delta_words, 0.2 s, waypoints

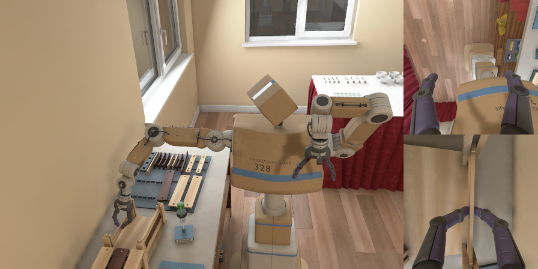R -467 1195 1203, -22 95 -23, -95 -16 26, 0, tips 0 -9 144, 0 8 145. L 389 832 1056, 0 100 0, -99 0 16, 126, tips 0 75 146, 0 -74 147. Base. Camera 1271, -3 50 86, 100 6 0

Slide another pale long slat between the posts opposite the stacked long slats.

R right 1 down 23 away 1 tipaway 0 close 1t500526484i500465477 L right 0 B500500500
